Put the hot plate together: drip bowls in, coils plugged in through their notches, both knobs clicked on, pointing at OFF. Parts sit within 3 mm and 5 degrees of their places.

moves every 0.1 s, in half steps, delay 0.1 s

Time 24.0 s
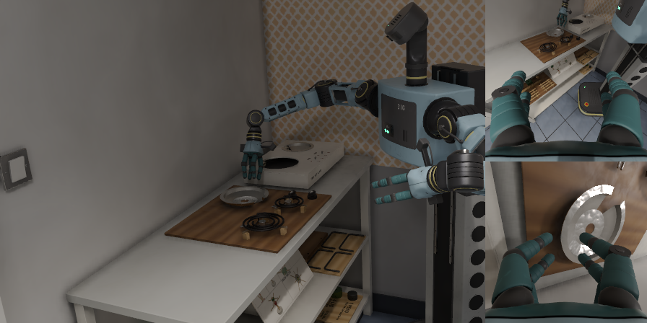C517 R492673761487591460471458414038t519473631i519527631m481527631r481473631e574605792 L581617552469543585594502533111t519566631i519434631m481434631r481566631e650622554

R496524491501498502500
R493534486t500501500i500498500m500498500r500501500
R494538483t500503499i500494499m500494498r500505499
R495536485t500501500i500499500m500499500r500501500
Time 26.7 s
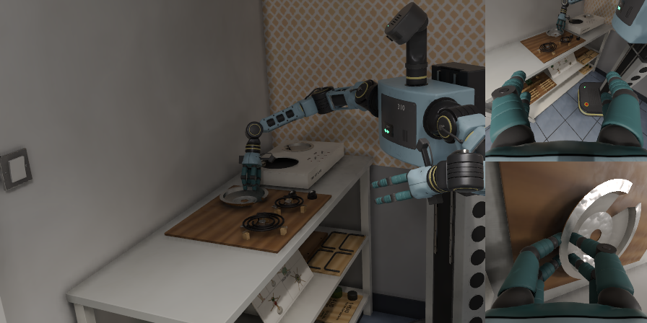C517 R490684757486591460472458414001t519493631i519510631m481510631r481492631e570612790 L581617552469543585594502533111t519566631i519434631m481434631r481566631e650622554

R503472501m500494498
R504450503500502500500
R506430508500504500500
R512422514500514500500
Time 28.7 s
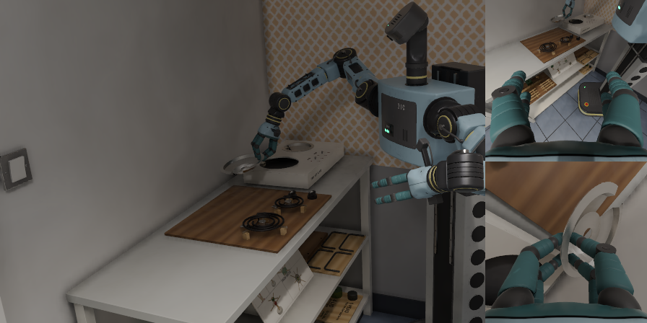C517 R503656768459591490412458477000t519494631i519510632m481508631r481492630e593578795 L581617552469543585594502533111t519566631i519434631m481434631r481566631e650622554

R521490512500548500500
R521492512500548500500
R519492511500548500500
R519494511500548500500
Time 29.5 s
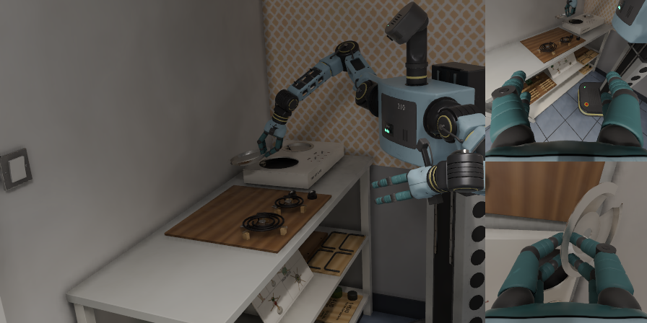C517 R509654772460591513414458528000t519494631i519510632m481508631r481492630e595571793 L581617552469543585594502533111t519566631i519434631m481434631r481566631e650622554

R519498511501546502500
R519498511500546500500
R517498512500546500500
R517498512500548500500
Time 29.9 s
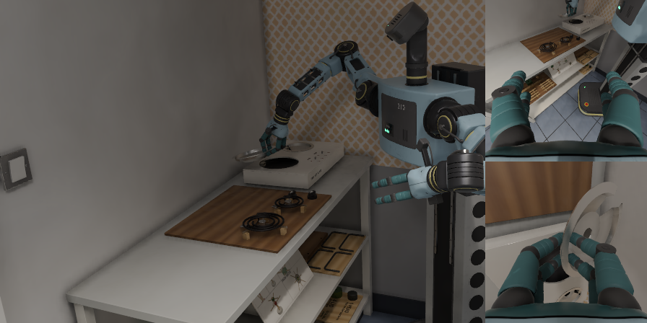C517 R512653774465590524425457551000t519494631i519510632m481508631r481492630e593571792 L581617552469543585594502533111t519566631i519434631m481434631r481566631e650622554

R517500512500548500500
R519500511500548500500
R519502511500548500500
R519502511500548500500
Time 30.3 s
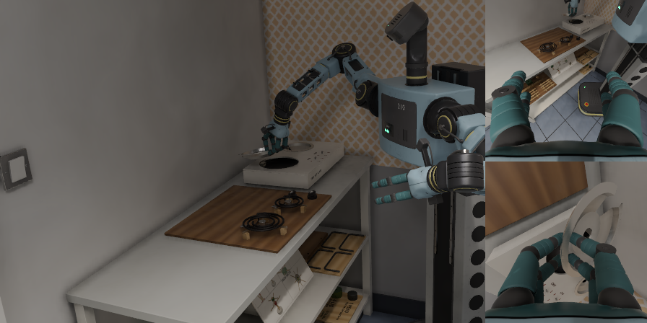C517 R515653776473591533443458570000t519494631i519510632m481508631r481492630e591573793 L581617552469543585594502533111t519566631i519434631m481434631r481566631e650622554

R518504514500548500500
R517504512501546502500
R518506514501546502500
R517508512502546499500
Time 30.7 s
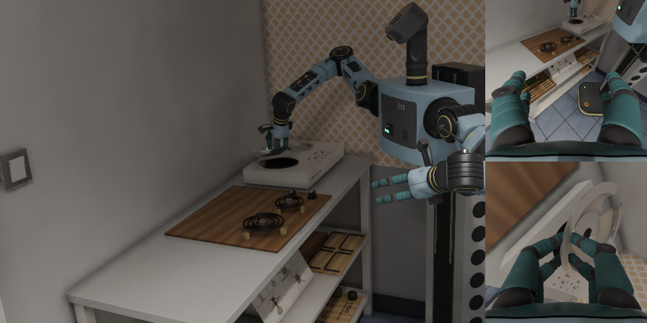C517 R518654778483591539465458584000t519494631i519510632m481508631r481492630e588576793 L581617552469543585594502533111t519566631i519434631m481434631r481566631e650622554

R515510513502544499500
R513512513500538500500
R512512512500528500500t500503499i500491497
R509512509500518500500
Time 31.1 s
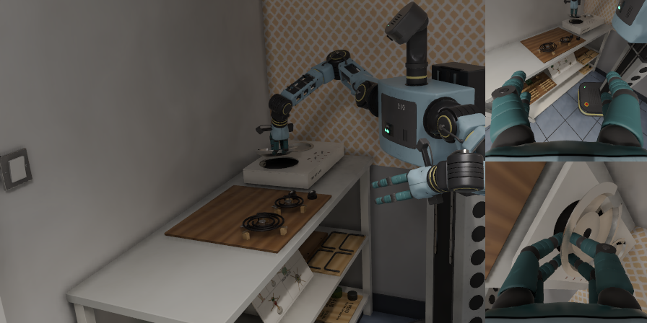C517 R521656780494591542488458590000t519494631i519510632m481508631r481492630e586579794 L581617552469543585594502533111t519566631i519434631m481434631r481566631e650622554

R507510505502510499500
R504508503
R501504502500502500500
hold
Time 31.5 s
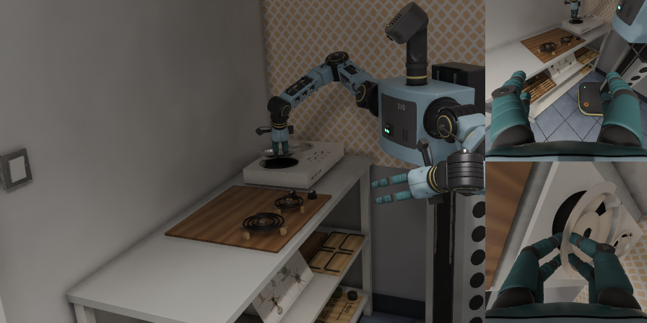C517 R522658782498591542496457590000t519493631i519509632m481508631r481492630e585581794 L581617552469542585594502533111t519566631i519434631m481434631r481566631e650622554

hold
hold
hold
R500510504501502502500
R498524505
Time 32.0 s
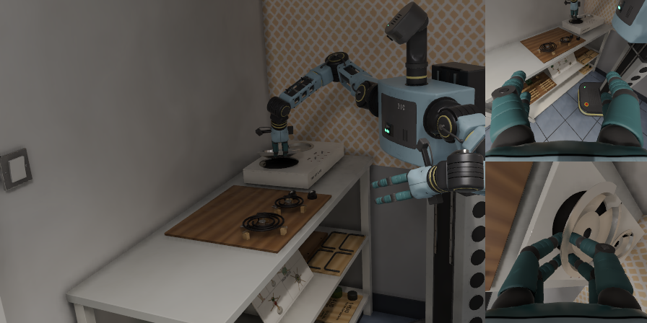C517 R522658782498591542496458591000t519493631i519509632m481508631r481492630e585581794 L581617552469543585594502533111t519566631i519434631m481434631r481566631e650622554

R498534505
R500536504
R501536502
R501534502500500500500
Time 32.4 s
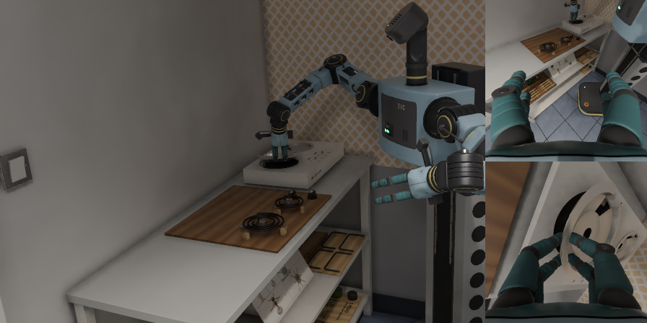C517 R521663782498591542497458591000t519493631i519509632m481508631r481492630e583583794 L581617552469543585594502533111t519566631i519434631m481434631r481566631e650622554

R500530500
R503526501
R503522501
R503516501
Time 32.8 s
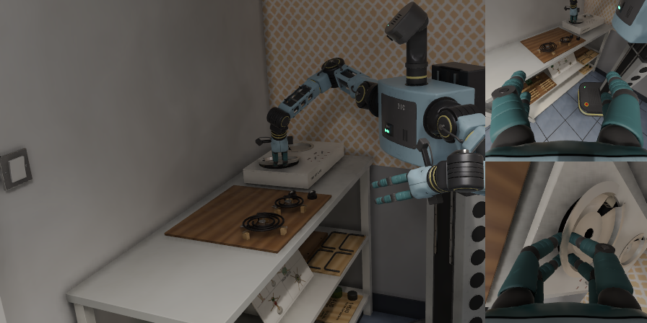C517 R521669782498591542497458591000t519493631i519509632m481508631r481492630e582587794 L581617552469543585594502533111t519566631i519434631m481434631r481566631e650622554

R503510501
hold
hold
hold
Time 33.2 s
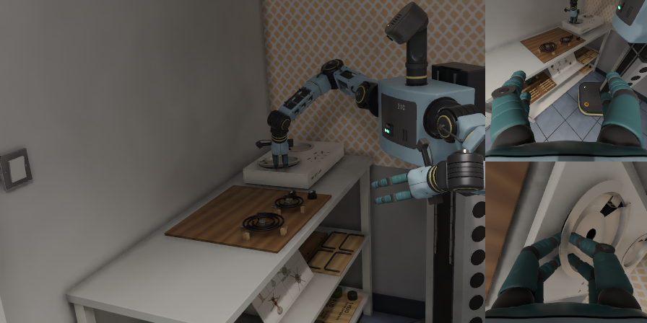C517 R521671782498590543497457590000t519493631i519509632m481508631r481492630e581588795 L581617552469543585594502533111t519566631i519434631m481434631r481566631e650622554

R503498501500498500500t500502499i500496498m500497499r500502499
R504496500500496500500t499500500i500501500m500499500r500499500
R504494500500494500500t500498500i500502500m500502500r500498500
R504492500t500496500i500504500m500504500r500496500
R503492501t500488500i500510500m500511500r500489500
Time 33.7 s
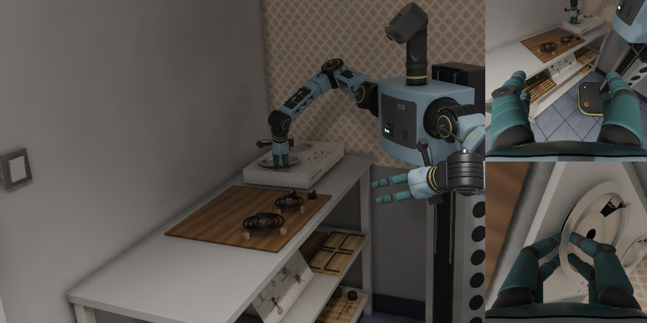C517 R521671782497590543495457590002t519492632i519511632m481509631r481490631e582587794 L581617552469543585594502533111t519566631i519434631m481434631r481566631e650622554

R503492501t500481499i500517499m500517500r500481500
R503494501i500513499r500483500
R502492499t500490500r500488500
R503480492t500494501r500491501
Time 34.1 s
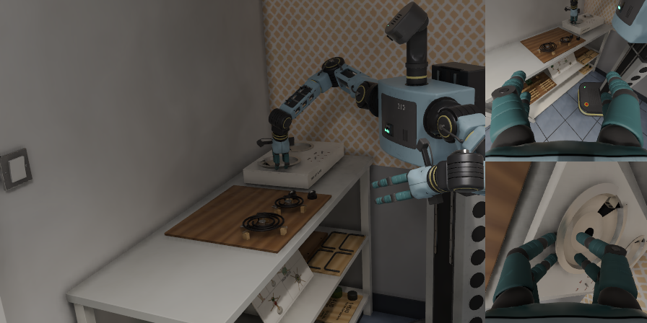C517 R522669782497590543494457590032t519476631i519524631m481523631r481476630e582586794 L581617552469542585594502533111t519566631i519434631m481434631r481566631e650622554

R503464492498496501500r500492501
R510448515492484506500t499500500r500499500
R520440550485470514500t500502500r500504500
R531446594484454521500
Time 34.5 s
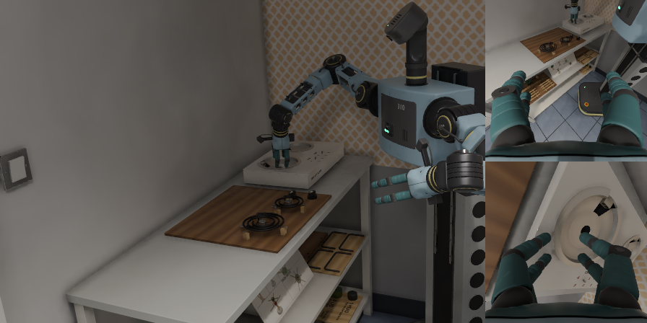C517 R522664782495591541492459591040t518471631i519527631m481527631r481468631e585581794 L581617552469543585594502533111t519566631i519434631m481434631r481566631e650622554

R539458628488444521500r500504500
R540470648501440511500
R537480656514442497500
R535488657526444485500
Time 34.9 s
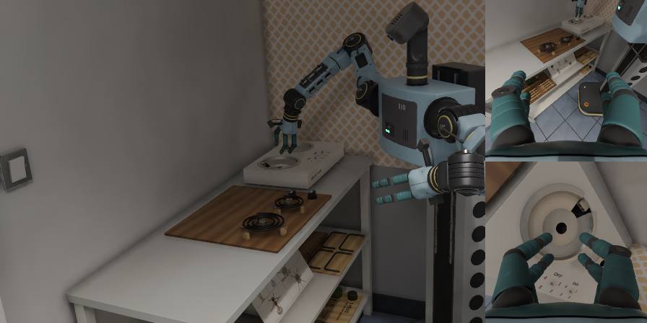C517 R527657800475592530469463587038t519473631i519527631m481527631r481472631e604564789 L582617552469542585594502533111t519566631i519434631m481434631r481566631e650622554

R535494657529446477500
R535498657529448468500
R535502652529450459500
R531508643525456447500
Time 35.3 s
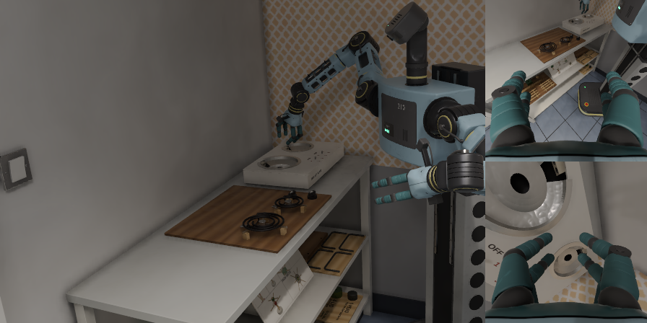C517 R533655828474590535439457566038t519473631i519527631m481527631r481473631e608564789 L581617552469542585594502533111t519566631i519434631m481434631r481566631e650622554

R525512628520464437500
R519516607516472432500
R516518586510480435500
R513520563505488446500
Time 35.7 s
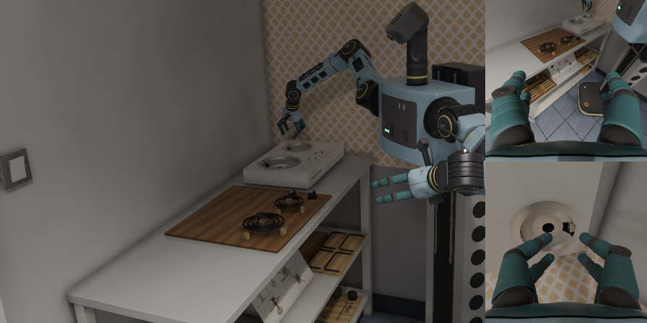C517 R538657851496591542414476544038t519473631i519527631m481527631r481473631e599572793 L581617552469542585594502533111t519566631i519434631m481434631r481566631e650622554

R511520544503492461500
R508518525
R506514513501498488500
R504508504
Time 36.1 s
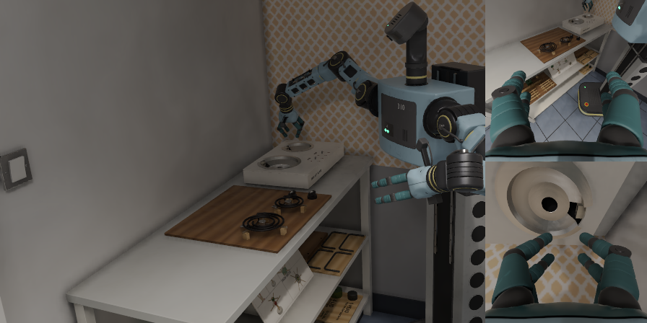C517 R540660861516588544408498538038t519473631i519527631m481527631r481473631e589582795 L581617552469543585594502533111t519566631i519434631m481434631r481566631e650622554

R503504501
hold
hold
hold
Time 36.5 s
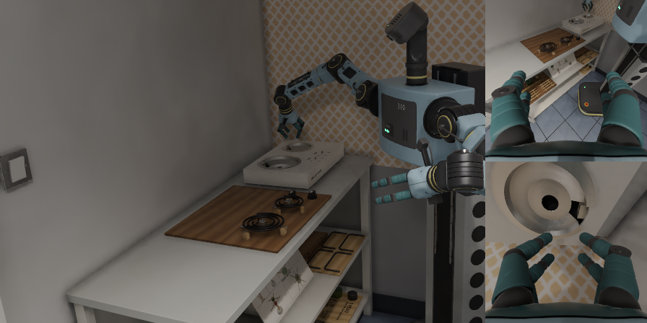C517 R541661861518588544407500538038t519473631i519527631m481527631r481473631e588583795 L581617552469543585594502533111t519566631i519434631m481434631r481566631e650622554

R502512499
R502526499
R500532500
R500532500
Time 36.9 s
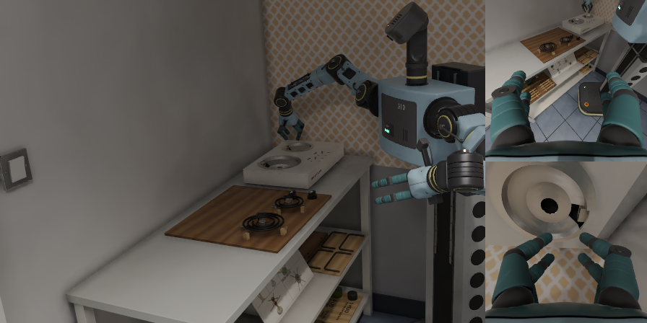C517 R541664861518588544407500538038t519473631i519527631m481527631r481473631e587584795 L581617552469543585594502533111t519566631i519434631m481434631r481566631e650622554

R500528500501498502500
R503524501
R503522501
R502520499500500500500
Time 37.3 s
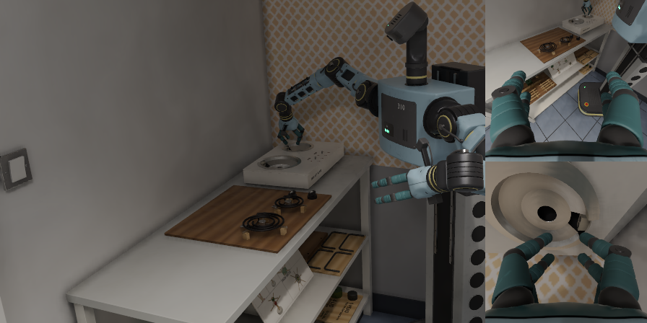C517 R540669861517588545407499537038t519473631i519527631m481527631r481473631e586587796 L581617552469543585594502533111t519566631i519434631m481434631r481566631e650622554

R500514496
R498508492
R496502488
R496500488
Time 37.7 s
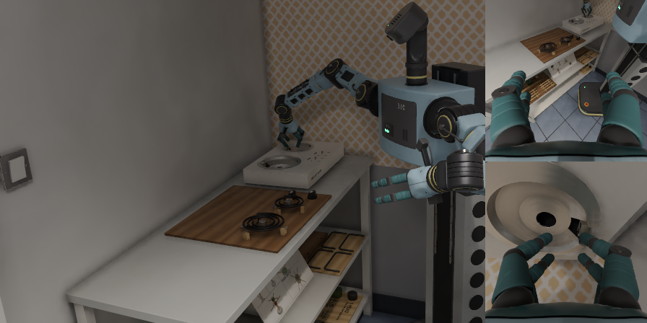C517 R540671861517588545407499537038t519473631i519527631m481527631r481473631e586588796 L581617552469543585594502533111t519566631i519434631m481434631r481566631e650622554

R496500488
R496500488
R496500488
R498500487
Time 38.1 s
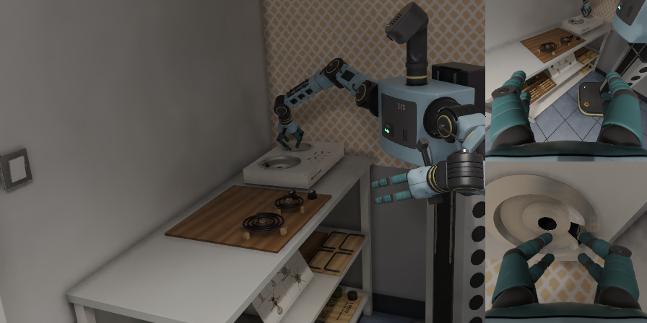C517 R539671858518588545407500537038t519473631i519527631m481527631r481473631e586587796 L581617552469543585594502533111t519566631i519434631m481434631r481566631e650622554

Ri500501501
hold
R501502502
R502500504
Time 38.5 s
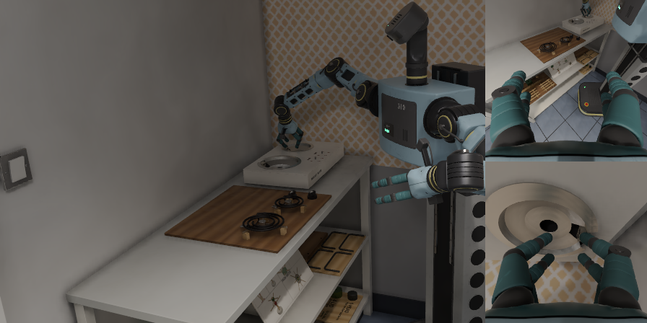C517 R539671857517588545407499537038t519473631i519527631m481527631r481473631e586587796 L581617552469543585594502533111t519566631i519434631m481434631r481566631e650622554

R503494505
R502484504i500501500
R504470503
R502462499
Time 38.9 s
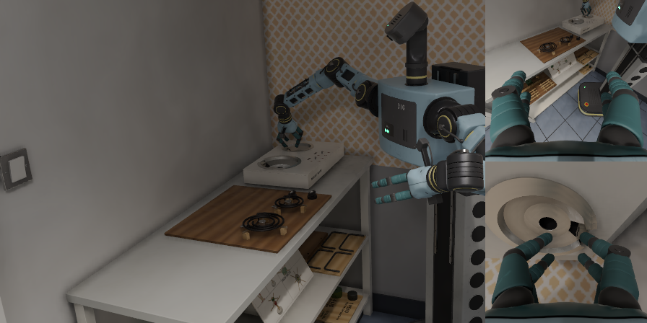C517 R539669858518588545407500537038t519473631i519527632m481527631r481473631e586587796 L581617552469543585594502533111t519566631i519434631m481434631r481566631e650622554

R504468500
hold
Ri500499500
hold
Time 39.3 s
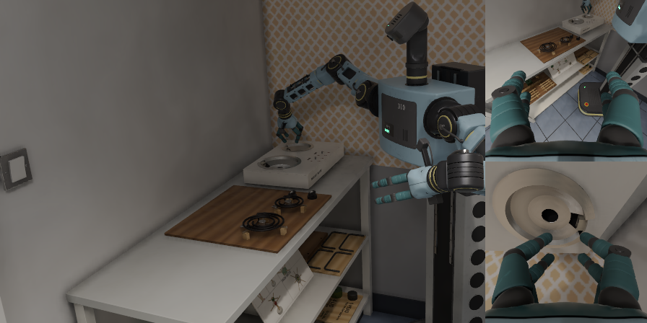C517 R539665858518588545407500537038t519473631i519528631m481527631r481473631e587584795 L581617552469543585594502533111t519566631i519434631m481434631r481566631e650622554

hold
R498480492t500503499i500496499m500497499r500503499
R496460487499500503500t500505499i500493499m500493499r500507499
R497430486495496516500t500502500i500497500m500497500r500503500
R502414490488494530500t500503499i500495499m500495499r500505499
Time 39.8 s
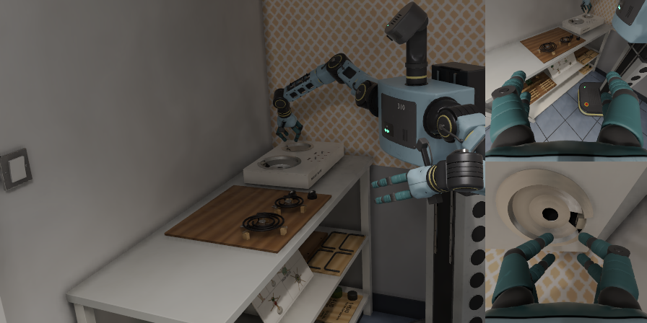C517 R538662857517588545407499537032t519475631i519524631m481524631r481475631e588582795 L581617552469543585594502533111t519566631i519434631m481434631r481566631e650622554

R509422500485492541500t500500501i500501500m500501500r500499500
R513444509485492546500
R512470514487492538500m500502501r500498501
R509486513491494527500
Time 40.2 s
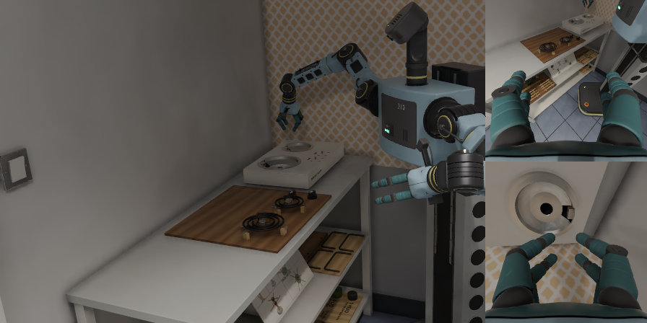C517 R538650856497592538407483534029t519477631i519522631m481522630r481477630e600574794 L581617552469542585594502533111t519566631i519434631m481434631r481566631e650622554

R504494509493496517500
R503496505496498511500
R503498501
hold
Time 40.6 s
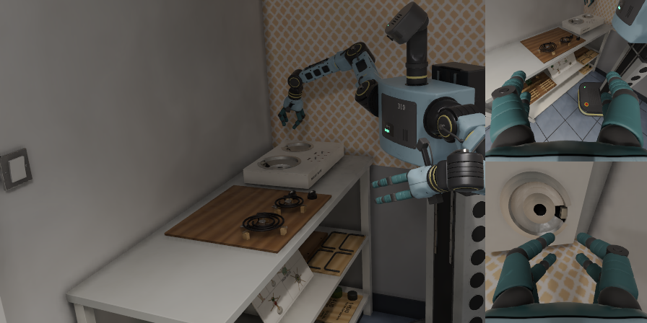C517 R539648858484593534410472532030t519476632i519523631m481524631r481476631e606574794 L581617552469543585594502533111t519566631i519434631m481434631r481566631e650622554

hold
hold
B500501500
B504505500
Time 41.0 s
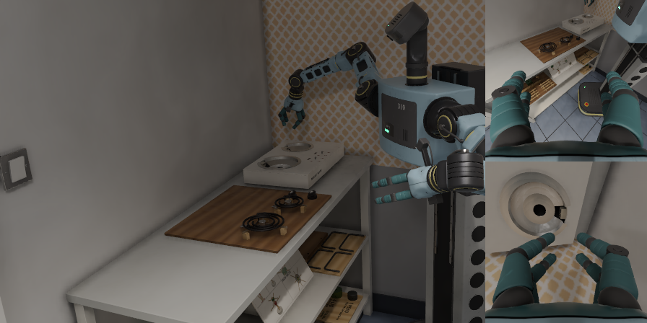C517 R539648858483592534410471532030t519476632i519523631m481524631r481476631e606574794 L581617552469543585594502533111t519566631i519434631m481434631r481566631e650622554

B511514500
B519525499
B526534499
B531541499
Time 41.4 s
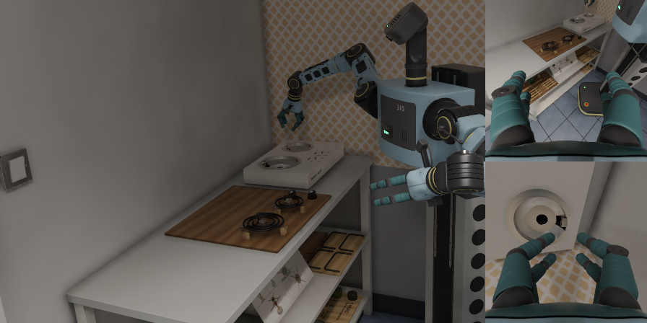C517 R537648850483593533410471532030t519476632i519523631m481524631r481476631e604574787 L578616545469543585594502533111t519566631i519434631m481434631r481566631e648622547

B535546499
B537549499
B538550499
B537548499
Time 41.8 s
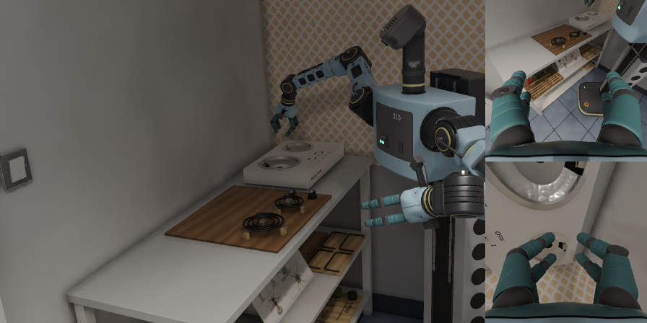C517 R528648825483593534410471533030t519476632i519523631m481524631r481476631e596574765 L568617520470543585594502533111t519566631i519434631m481434631r481566631e639622524

B534544499
B530539500
B524532500
B517522499
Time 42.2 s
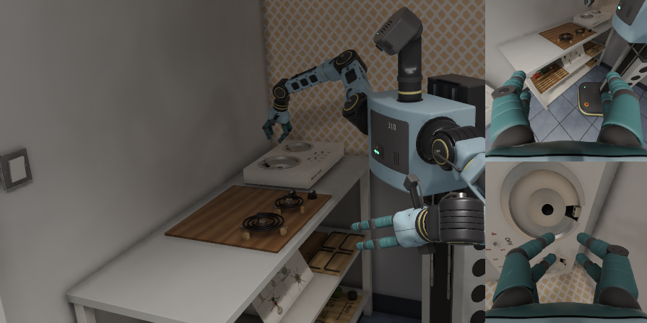C517 R519647803483592534410471533030t519476632i519523631m481524631r481476631e587574741 L559617497470542585595502533111t519566631i519434631m481434631r481566631e629622501

B509512499
hold
hold
hold
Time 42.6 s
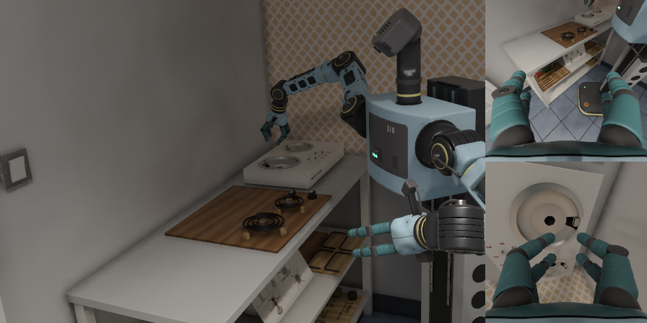C517 R518648798483592534410471533030t519476632i519523631m481524631r481476631e584574734 L557617492470542585595502532111t519566631i519434631m481434631r481566631e627622493

hold
hold
hold
hold
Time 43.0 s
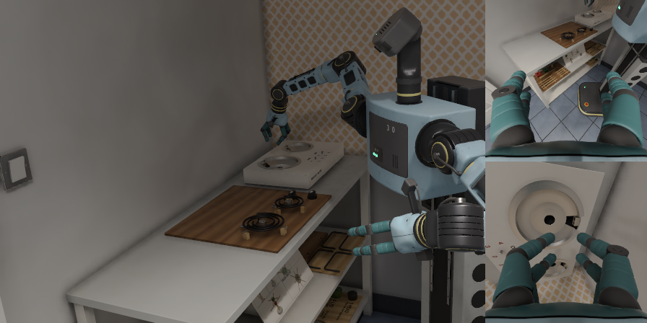C517 R518648798483592534410471533030t519476632i519523631m481524631r481476631e584574734 L557617492470542585595502532111t519566631i519434631m481434631r481566631e627622493

hold
R493506481501508502500
R485512456503516505500
R478522419502526517500
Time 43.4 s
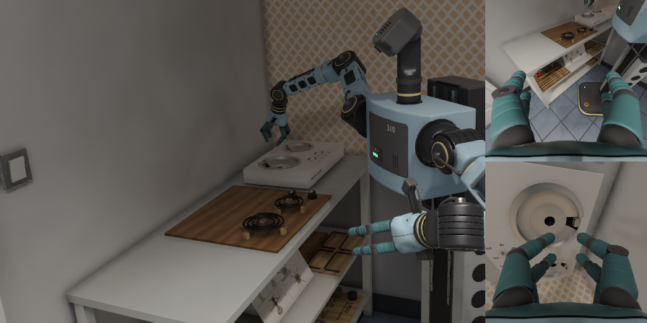C517 R517648797483592535411471535030t519476632i519523631m481524631r481476631e584574734 L557617493470543585595502532111t519566631i519434631m481434631r481566631e626622493

R476528389500532527500
R484534363493534530500
R494536351486534527500
R504536346480532523500
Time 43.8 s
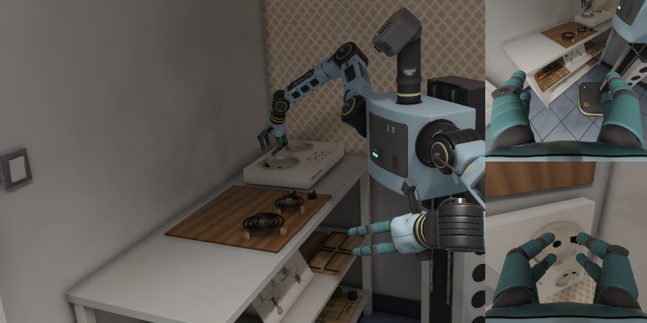C517 R513652781478590538422460548030t519476632i519523631m481524631r481476631e585566730 L557617492470543585595502532111t519566631i519434631m481434631r481566631e626622493

R511534347478530518500
R518534346477530512500
R523534348478530504500
R527532351479530486500
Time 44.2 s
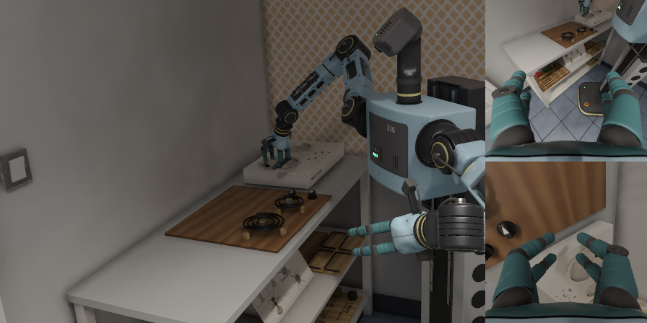C517 R515659751475591532439459568030t519476632i519523631m481524631r481476631e587560726 L557617492470543585595502532111t519566631i519434631m481434631r481566631e626622493

R528532354481530467500
R527532366483530448500
R527532379487530437500
R524530399491526433500
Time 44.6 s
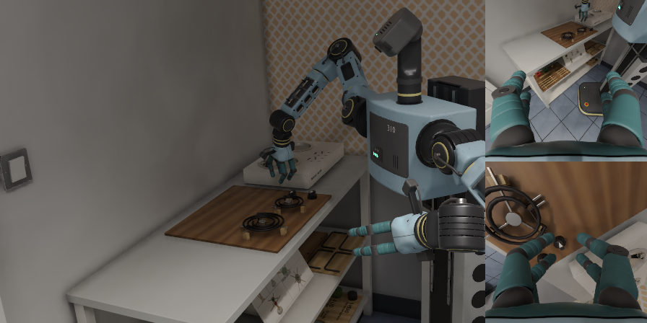C517 R520665726498597526447477582030t519476632i519523631m481524631r481476631e579562728 L558617492470543585595502532111t519566631i519434631m481434631r481566631e627622493

R524528417495522436500
R521524438498516450500
R516520456498512465500
R512516474499506480500
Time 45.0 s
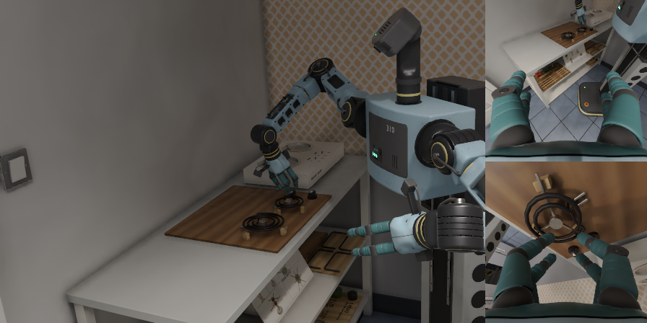C517 R524670712534591521453497588030t519476632i519523631m481524631r481476631e563578733 L557617492470543585595502532111t519566631i519434631m481434631r481566631e626622493

R509512487500504491500
hold
hold
hold
